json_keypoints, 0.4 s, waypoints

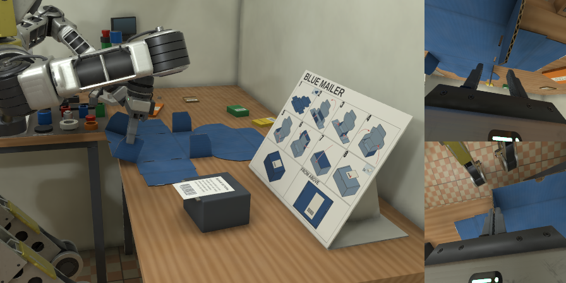R 332 -43 77, -22 4 -98, 19 98 0, 2. L 439 164 72, 60 -12 -79, 20 98 0, 53. Base. Camera -49 -1215 527, 44 82 -35, 88 -47 2
{"right": {"points": [358.4, -47.8, 194.0, 330.4, -53.5, 77.0, 334.5, -32.1, 77.0]}, "left": {"points": [367.0, 178.5, 166.9, 446.5, 199.6, 72.3, 432.1, 128.5, 72.2]}, "base": [0.0, 0.0, 0.000]}

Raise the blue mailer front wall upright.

{"right": {"points": [445.3, -65.7, 162.5, 365.6, -60.2, 72.4, 369.4, -40.4, 72.4]}, "left": {"points": [366.9, 178.6, 166.6, 446.3, 199.7, 71.9, 432.0, 128.6, 71.8]}}
